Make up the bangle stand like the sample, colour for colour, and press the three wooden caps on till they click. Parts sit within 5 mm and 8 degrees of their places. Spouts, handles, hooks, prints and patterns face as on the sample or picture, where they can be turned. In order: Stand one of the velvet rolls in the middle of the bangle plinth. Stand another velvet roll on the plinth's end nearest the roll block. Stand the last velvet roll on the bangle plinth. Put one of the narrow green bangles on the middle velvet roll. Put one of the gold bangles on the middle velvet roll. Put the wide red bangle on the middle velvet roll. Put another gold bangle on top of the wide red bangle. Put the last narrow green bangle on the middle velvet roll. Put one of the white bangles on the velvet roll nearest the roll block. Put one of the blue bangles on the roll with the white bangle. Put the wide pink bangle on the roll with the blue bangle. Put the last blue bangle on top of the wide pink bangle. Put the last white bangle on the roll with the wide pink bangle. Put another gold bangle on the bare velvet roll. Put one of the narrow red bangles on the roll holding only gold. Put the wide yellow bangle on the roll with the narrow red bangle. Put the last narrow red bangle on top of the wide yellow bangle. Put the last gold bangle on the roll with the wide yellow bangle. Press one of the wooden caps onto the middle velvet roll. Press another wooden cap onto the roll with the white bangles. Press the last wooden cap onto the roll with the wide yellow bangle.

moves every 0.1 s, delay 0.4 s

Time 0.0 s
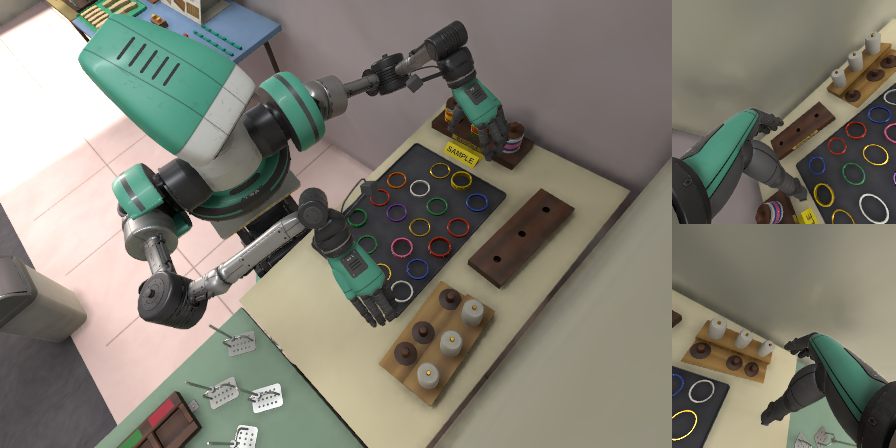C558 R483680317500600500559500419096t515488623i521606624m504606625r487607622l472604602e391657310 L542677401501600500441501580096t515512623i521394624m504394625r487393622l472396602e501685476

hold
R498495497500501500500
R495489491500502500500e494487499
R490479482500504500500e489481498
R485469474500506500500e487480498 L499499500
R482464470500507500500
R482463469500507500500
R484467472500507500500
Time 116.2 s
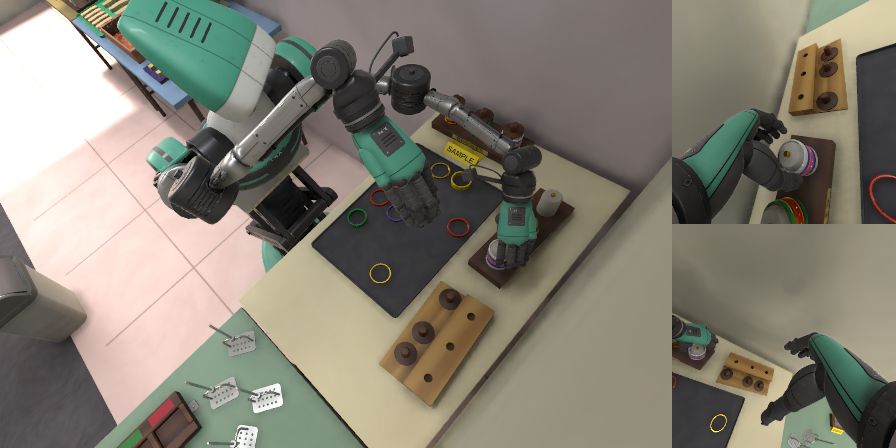C558 R503630339500600500562500421096t515488623i521606624m504606625r487607622l472604602e415626349 L552718353502600500517500599069t515496625i521412625m504411625r488413622l473405607e513672447

L443510500e503498513
L443510500
L443510501
L444511501
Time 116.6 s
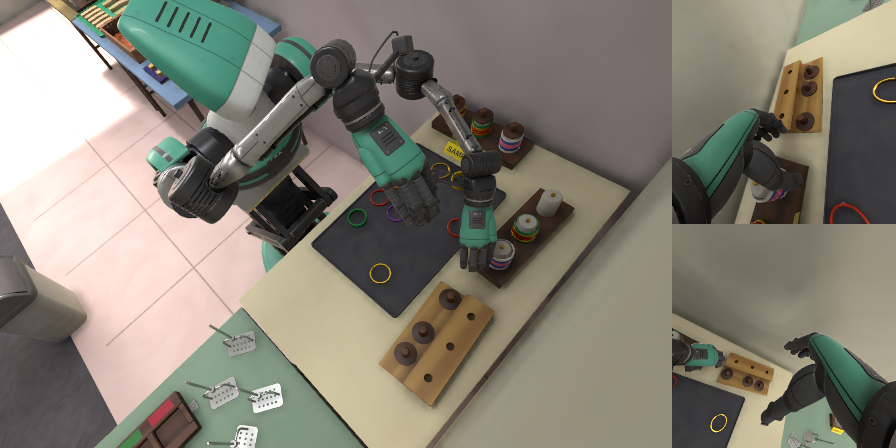C558 R503630339500600500562500421096t515488623i521606624m504606625r487607622l472604602e416626349 L530720353503600499516500599069t515495625i521412625m504411625r488410621l473408608e516673459

L444512500
L446513500500500501500
L450514500e497502489
L459516500e497503489
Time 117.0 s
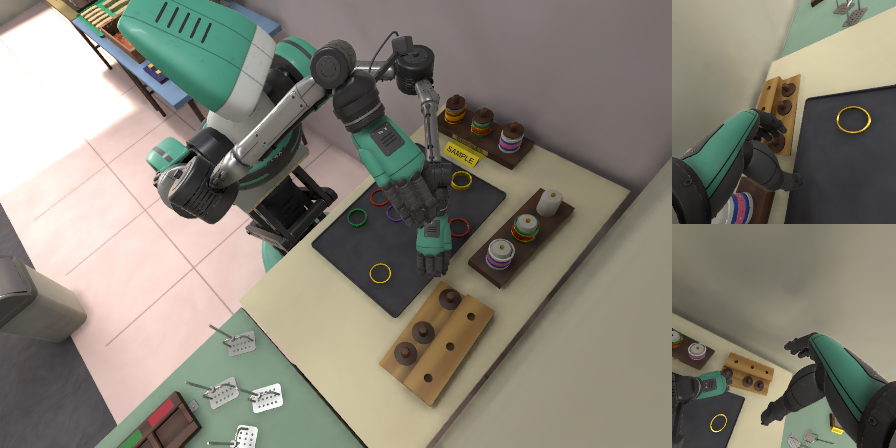C558 R503630339500600500562500421096t515488623i521606624m504606625r487607622l472604602e416626349 L503725353503600499517501599069t515495625i521412625m504411625r488410621l473409608e517673461

L470517500e497505490
L483516501
L494511501
L499507501
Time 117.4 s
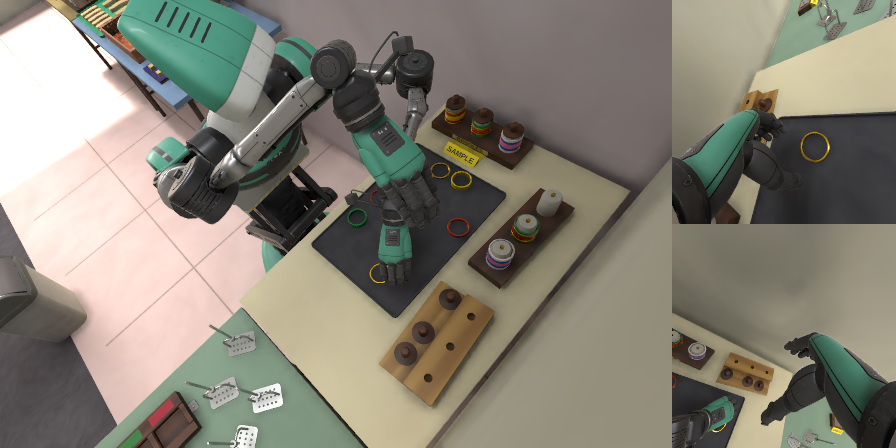C558 R503630339500600500562500421096t515488623i521606624m504606625r487607622l472604602e415626349 L486731352502600499517501599069t515495625i521412625m504411625r488410621l473409608e516674457

hold
hold
hold
L500508500499500501500t500496500i500505500m500505500r500505500l500508501
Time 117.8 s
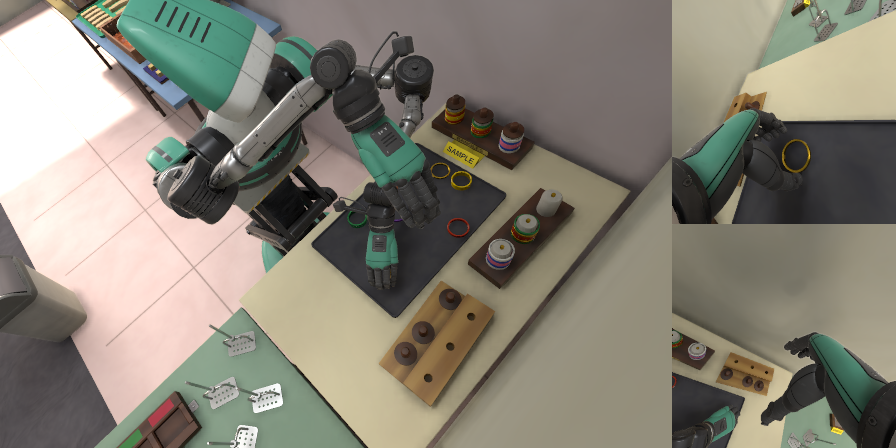C558 R503630339500600500562500421096t515488623i521606624m504606625r487607622l472604602e415626349 L481736352502600499517501599069t515495625i521412625m504411625r488410621l473409608e515676456

L501516500498500502500
L501517501i500505500m500505500r500505500
L500512501t500497500i500505500m500505500r500505500l500504500
L499507501t500497500i500505500m500505500r500505500l500504500
Lt500496500i500505500m500505500r500505500l500504500
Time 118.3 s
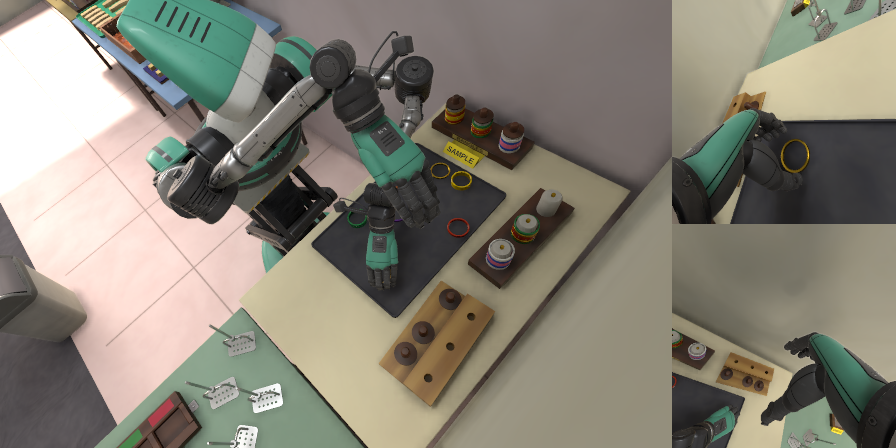C558 R503630339500600500562500421096t515488623i521606624m504606625r487607622l472604602e415626349 L481739352501600498517502599063t515493625i521415625m504414625r488414621l473415609e515678456

L500505500t500496500i500505500m500505500r500505500l500504500
Lt501495500i500505500m500505500r500505500l500504500
L500505500501500500500t501500500i499500500m500505500r500505500l500504500
L500504500t501498500i500501500m501500500r500506500l500503500
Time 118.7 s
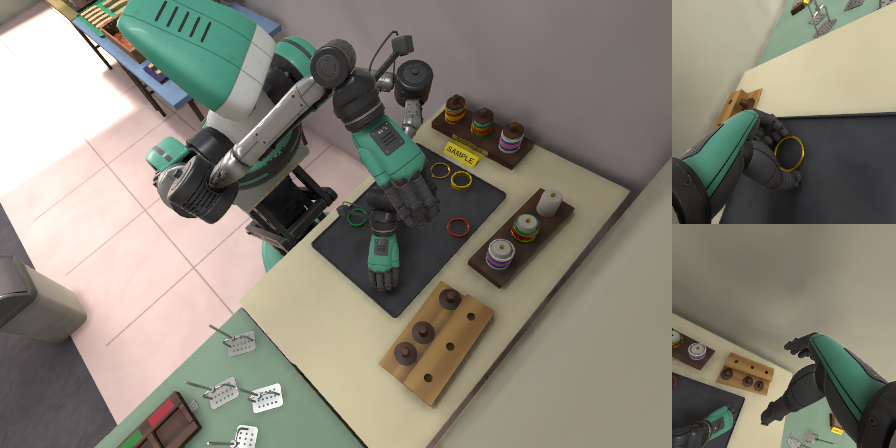C558 R502630339500600500562500421096t515488623i521606624m504606625r487607622l472604602e415626349 L481742352500600497517503599057t514492624i521420625m504419625r488419621l473420609e515680456

L500499501t500497500m500499500l500502500
L500493501
L502480501500498500500
L506468501500495500500m500501500e503484504
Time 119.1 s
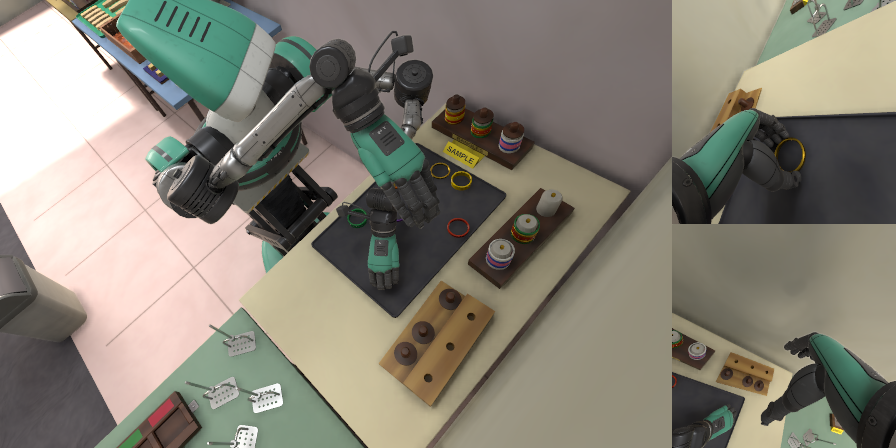C558 R503630339500600500562500421096t515488623i521606624m504606625r487607622l472604602e415626349 L481742352500600498517501599054t515492624i521423625m504424625r488425621l473424609e515680455

L516460505500493500500e505479511
L528459508500491500500
L539467511500490500500
L546476513500490500500
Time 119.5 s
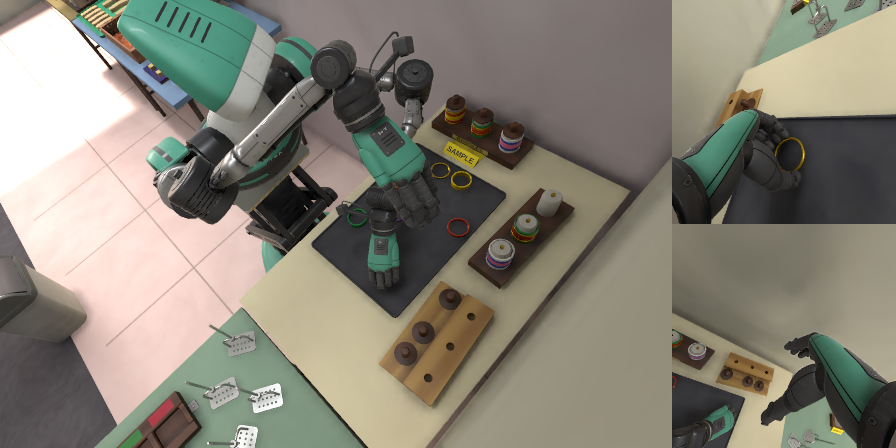C558 R503630339500600500562500421096t515488623i521606624m504606625r487607622l472604602e415626349 L482737352500600499515501599054t515492624i521423626m504422625r488428621l472426609e515676457

L551485514500491500500
L552489514500491500500e502494523
L552493515500490500500e501495519
L553493515500490500500e500496517
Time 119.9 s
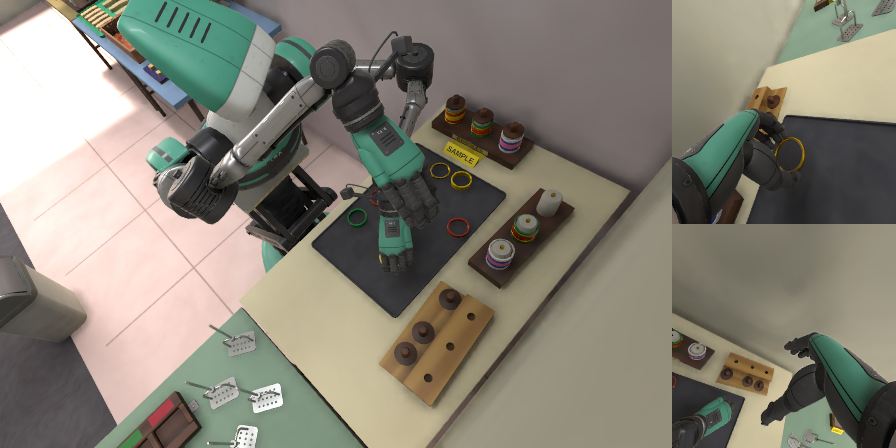C558 R503630339500600500562500421096t515488623i521606624m504606625r487607622l472604602e415626349 L495722356501600498502502600054t515492624i521423626m504422625r488428621l472426609e517670465

L553493515501490500500
L553493515501490499500
L552494515500490499500
L553493515500490500500
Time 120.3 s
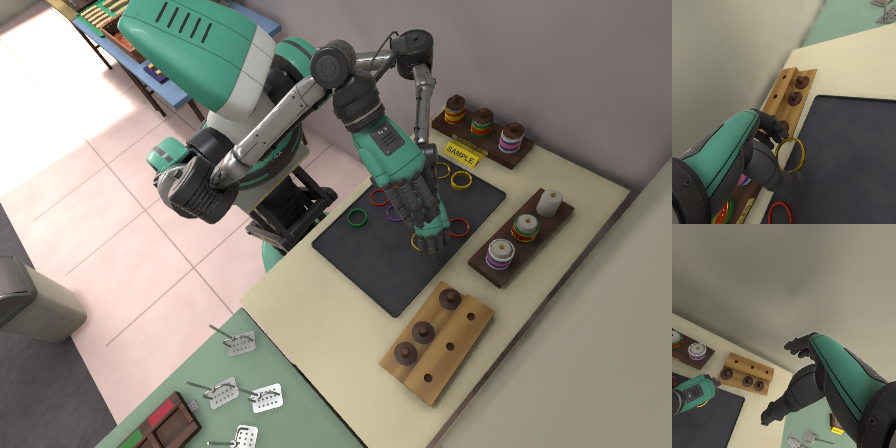C558 R503630339500600500562500421096t515488623i521606624m504606625r487607622l472604602e415626349 L516718363501600498487502599054t515492624i521423626m504422625r488428621l472426609e517669474

L553493515500490500500
L552493515500490499500e500496501
L552493515500490499500e500496498
L553492514500490499500e500497494
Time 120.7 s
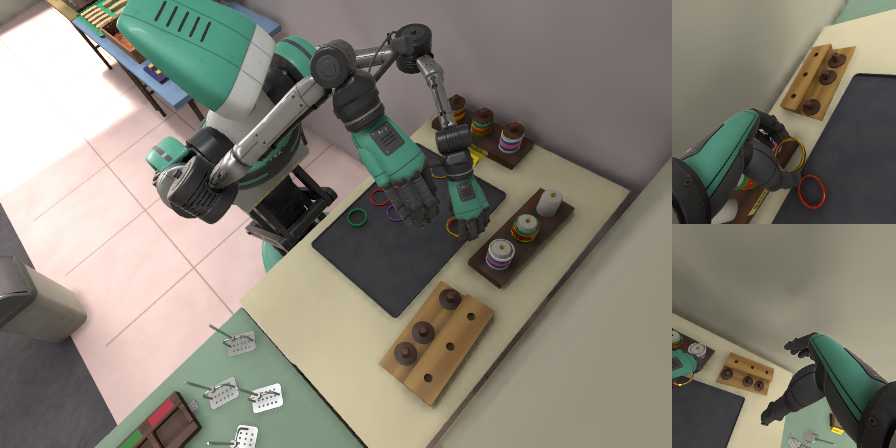C558 R503630339500600500562500421096t515488623i521606624m504606625r487607622l472604602e415626348 L541714371501600499471501596054t515492624i521423626m504422625r488428621l472426609e517669478

L553493514500491500500e500498489
L553494515500490500500
L551495514500490499500
L548498514500491499500
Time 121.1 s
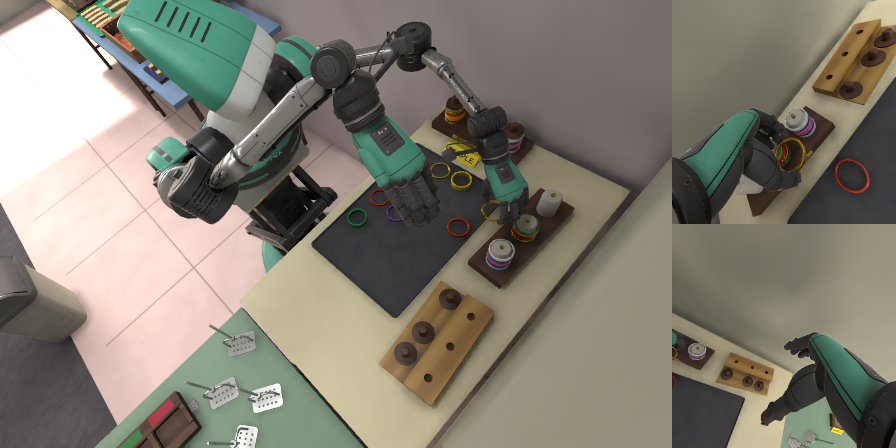C558 R503630339500600500562500421096t515488623i521606624m504606625r487607622l472604602e415626349 L561712377501600499460501591054t515492624i521423626m504422625r488428621l472426609e517667477

L540504511500493499500
L530508508500495499500
L517511504500497499500
L506510502
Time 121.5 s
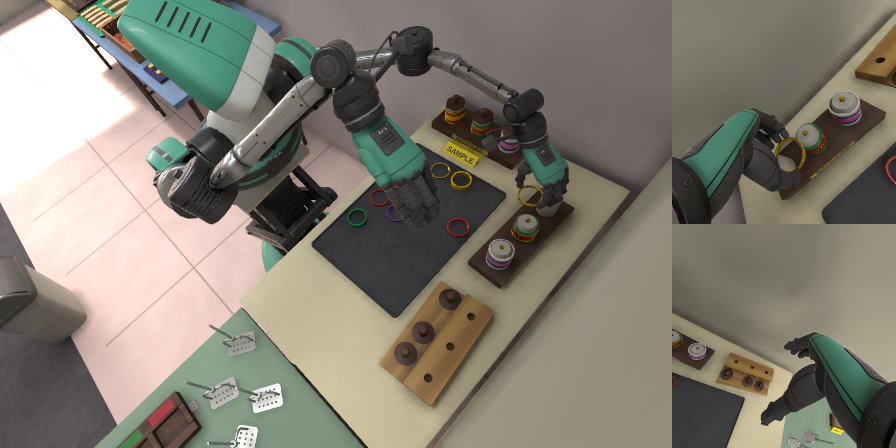C558 R503630339500600500562500421096t515488623i521606624m504606625r487607622l472604602e415626349 L583710383501600499447501585054t515492624i521423626m504422625r488428621l472426609e517667469

hold
L500501500
hold
hold
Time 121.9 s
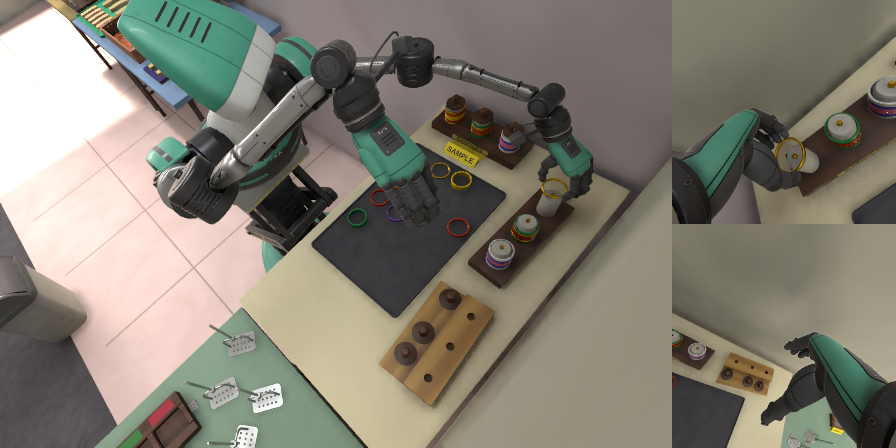C558 R503630339500600500562500421096t515488623i521606624m504606625r487607622l472604602e415626349 L593714386501600499442501581054t515492624i521423626m504422625r488428621l472426609e517669463

L501507499501500499500
L502515498502500499500
L501525498
L500531498
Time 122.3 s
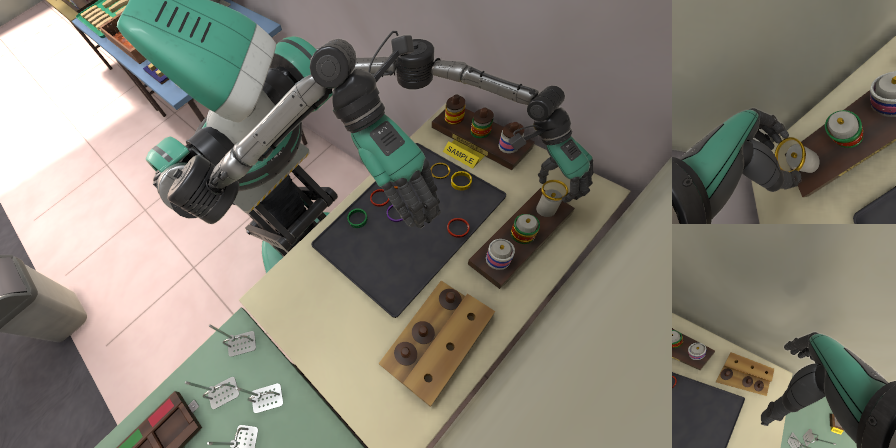C558 R503630339500600500562500421096t515488623i521606624m504606625r487607622l472604602e415626349 L593714386501600499442502581054t515492624i521423626m504422625r488428621l472426609e517669463

L500535500
L500533500
L500525500
L500516500
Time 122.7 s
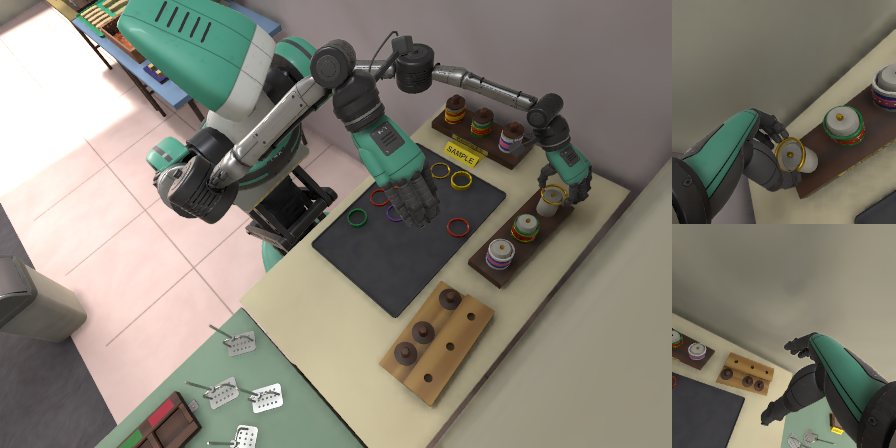C558 R503630339500600500562500421096t515488623i521606624m504606625r487607622l472604602e415626349 L594724386502600501442500581054t515492624i521423626m504422625r488428621l472426609e516673460

L500507500
hold
hold
hold
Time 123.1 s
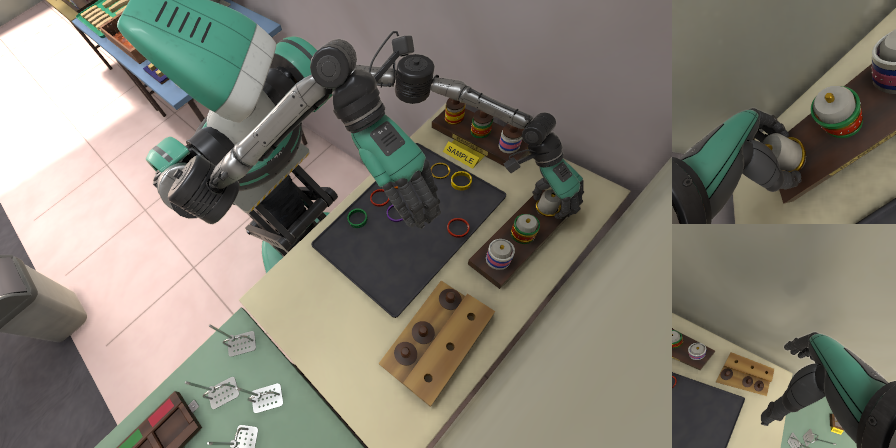C558 R503630339500600500562500421096t515488623i521606624m504606625r487607622l472604602e415626349 L594735386502600501442500582054t515492624i521423626m504422625r488428621l472426609e515678458

Lt500498500
L500499500t500499500i500501500
Lt500501500i500499500m500499500r500499500l500499500
Li500498500m500498500r500498500l500498500
Lt500502500i500497500m500497500r500497500l500497500
L500498500t500503500i500497500m500497500r500497500l500497500
L500490500t500506500i500493500m500493500r500493500l500493500e501492501
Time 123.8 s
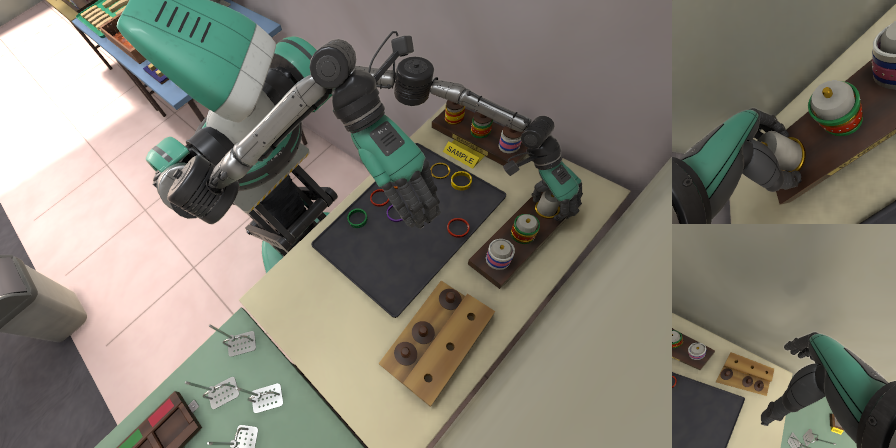C558 R503630339500600500562500421096t515488623i521606624m504606625r487607622l472604602e415626349 L594735385502600501442501582055t514493624i521423626m504422625r488428621l472425609e515679458

L499479500i500491500m500491500r500487500l500486499e503487505
L499465500t501501500r500486500
L497457501500501501500t501498500
L484458504500507501500r500496500
L468468509500513500500
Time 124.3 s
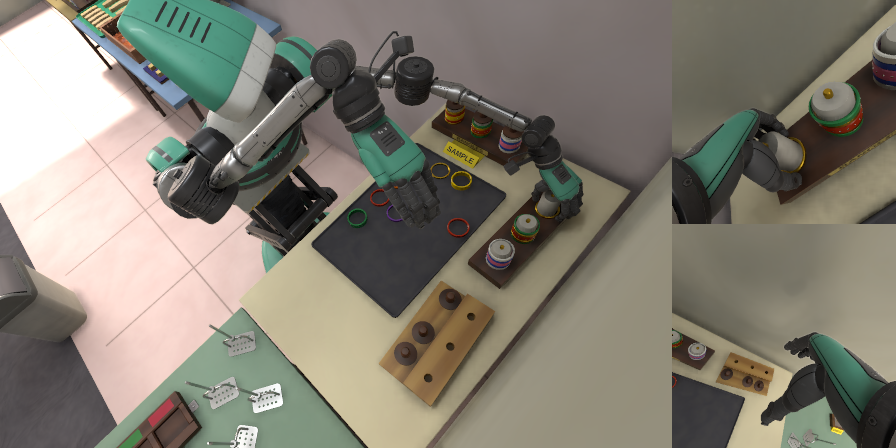C558 R503630339500600500562500421096t515488623i521606624m504606625r487607622l472604602e415626349 L594733385502600501442501582065t514497624i521417626m504417625r488422621l472419609e516676459

L455482514500516500500
L449494515500516501500e499497550
L446503515500516501500
L446506515500516501500
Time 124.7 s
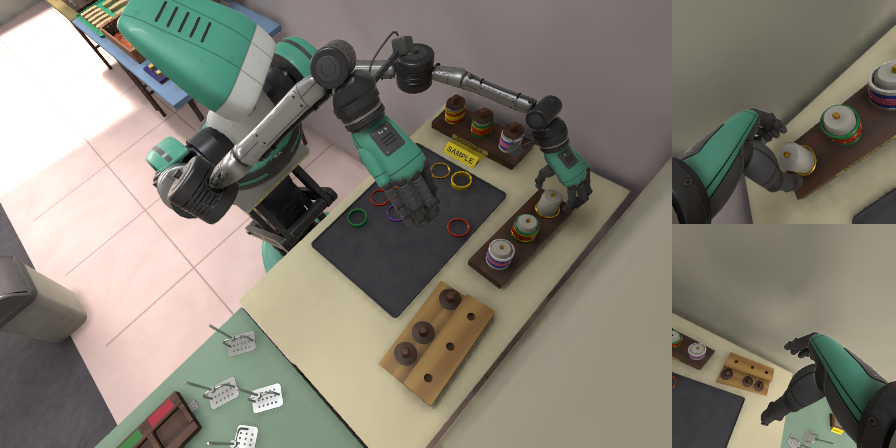C558 R503630339500600500562500421096t515488623i521606624m504606625r487607622l472604602e415626349 L590717386502600501447500585070t515496624i521411626m504411625r488410622l472409608e517670469

L446507515500516501500
L446508515500516501500
L447507515500517501500
L447507515500517501500
